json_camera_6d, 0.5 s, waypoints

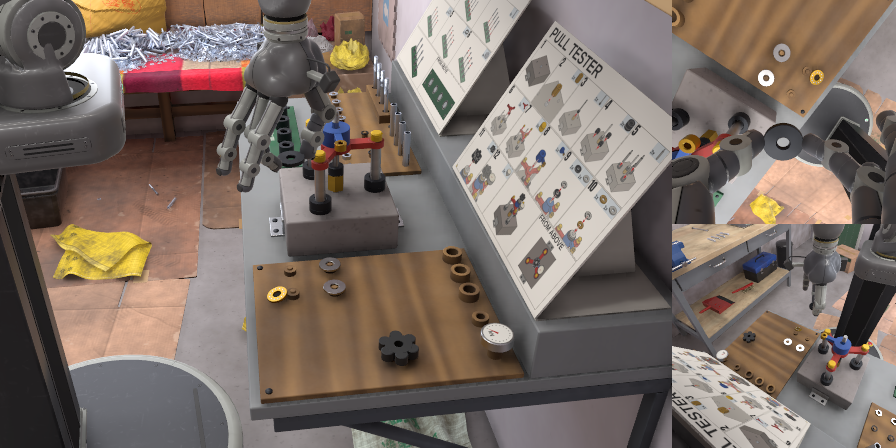R -68 -107 1084, 0 84 54, -78 34 -52, 37, tips 0 -32 176, 30 99 175, 0 28 178, -30 96 175. Camera 716, 0 -84 -55
{"arm": {"position": [-0.068, -0.107, 1.084], "rotation": [0.622, 0.422, -0.659, -0.783, 0.336, -0.524], "gripper": 0.037, "thumb": [0.000, -0.032, 0.176], "index": [0.030, 0.099, 0.175], "middle": [0.000, 0.028, 0.178], "ring": [-0.030, 0.096, 0.175]}}

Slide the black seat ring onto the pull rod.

{"arm": {"position": [-0.019, -0.207, 1.143], "rotation": [0.808, 0.319, -0.496, -0.590, 0.432, -0.682], "gripper": 0.022, "thumb": [0.000, -0.025, 0.174], "index": [0.030, 0.096, 0.176], "middle": [0.000, 0.019, 0.176], "ring": [-0.030, 0.094, 0.176]}}
